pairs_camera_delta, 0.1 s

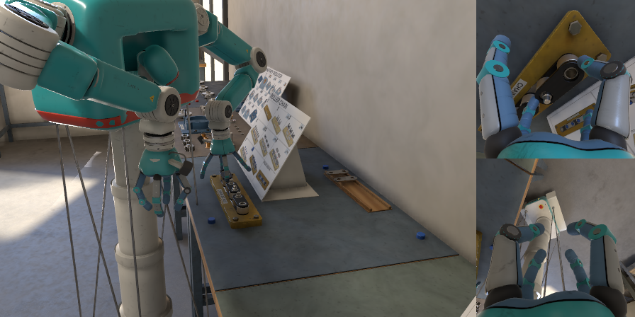R -154 96 903, 0 94 34, -100 -2 4, 44, tips 0 -29 123, 29 0 123, 0 29 123, -29 0 123. L -45 49 1463, 8 93 35, -17 -34 93, 77, tips 0 45 123, 75 0 122, 0 -45 123, -83 0 119. Base. Camera 597, -1 -94 -34

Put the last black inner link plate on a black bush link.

R: position x=+0 y=+0 z=+0 thumb thumb_x=+0 thumb_y=+0 thumb_z=+0 index index_x=-1 index_y=+0 index_z=+0 middle middle_x=+0 middle_y=+0 middle_z=+0 ring ring_x=+0 ring_y=+0 ring_z=+0 | L: position x=+2 y=+0 z=+0 rotation rx=+0.2 ry=+0.1 rz=-0.2 grip=-15 thumb thumb_x=+0 thumb_y=-26 thumb_z=-6 index index_x=+0 index_y=+0 index_z=+0 middle middle_x=+0 middle_y=+36 middle_z=-11 ring ring_x=-2 ring_y=+0 ring_z=-2 | base forward=+0 left=+0 turn_left=+0.0
